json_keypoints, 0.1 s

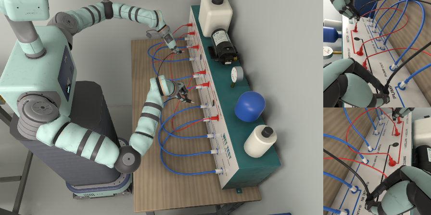R 562 -50 220, 49 -24 -84, 42 91 -1, 1, tips 13 30 104, 14 49 105, 6 38 53. L 568 261 219, 53 17 -83, -29 96 1, 1, tips 13 -29 105, 14 -48 106, 6 -38 52. Base. Camera 401 -633 1011, 5 57 -82, 100 -9 0
{"right": {"points": [503.5, -21.8, 321.1, 557.4, -60.1, 220.3, 566.5, -40.8, 220.1], "thumb": [13.1, 29.7, 104.0], "index": [13.5, 49.2, 105.1], "middle": [5.6, 38.2, 52.6]}, "left": {"points": [504.4, 241.6, 319.0, 564.8, 271.6, 219.1, 570.9, 251.3, 219.0], "thumb": [12.7, -29.1, 104.8], "index": [14.3, -48.2, 105.8], "middle": [5.6, -37.5, 52.5]}, "base": [0.0, 0.0, 0.000]}

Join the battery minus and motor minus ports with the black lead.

{"right": {"points": [518.3, -42.4, 318.2, 576.5, -70.9, 216.6, 582.2, -51.7, 216.5], "thumb": [14.6, 40.6, 100.2], "index": [15.2, 38.2, 101.0], "middle": [5.6, 38.2, 52.5]}, "left": {"points": [517.5, 228.4, 315.3, 580.5, 251.8, 215.4, 584.5, 232.2, 215.3], "thumb": [15.2, -42.9, 100.0], "index": [15.9, -34.9, 100.7], "middle": [5.6, -37.5, 52.4]}, "base": [0.1, 0.0, 0.000]}
